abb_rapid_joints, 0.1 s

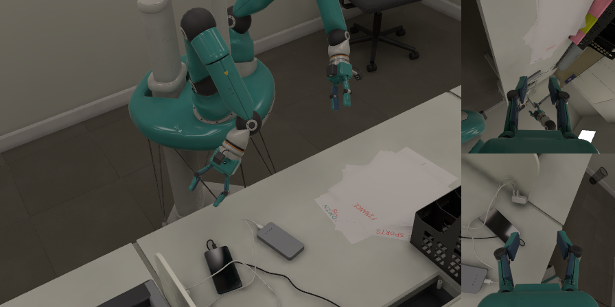R joints 49 9 130 -87 58 -63, 156 -597 198, -44 -60 -67, -90 25 37, 69. L joints -15 43 115 84 29 163, 475 -93 177, 14 -79 -59, 69 -35 64, 40. Torso joints 541. Camera 581 -1623 1276, -24 72 -65, 97 25 -8
T_ROB_R: MoveAbsJ [49.2,9.4,129.6,-87.1,58.1,-63.1], vmax, fine, tool0;
T_ROB_R: g_MoveTo 69.0;
T_ROB_L: MoveAbsJ [-14.9,43.1,114.9,83.7,29.3,163.2], vmax, fine, tool0;
T_ROB_L: g_MoveTo 40.5;
Set_torso [540.6];

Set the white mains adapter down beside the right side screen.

T_ROB_R: MoveAbsJ [48.5,8.8,129.6,-85.9,58.7,-64.0], vmax, fine, tool0;
